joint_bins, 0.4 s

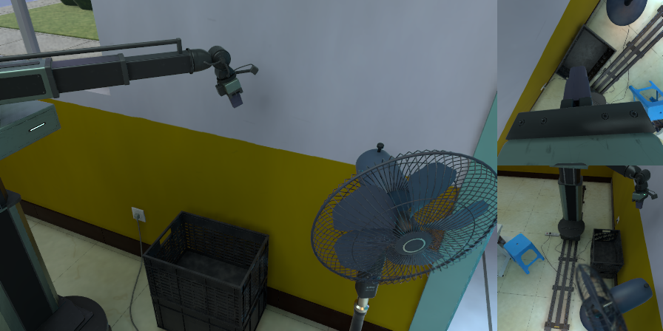R joints -46 183 183 0 -71 0, 619 598 1222, 23 24 -94, 72 -69 0, 0. Torso joints 923. Base. Camera 1194 -569 1782, -35 77 -54, 91 41 0

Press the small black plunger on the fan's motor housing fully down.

128 128 128 128 128 128 1 128 187 128 128
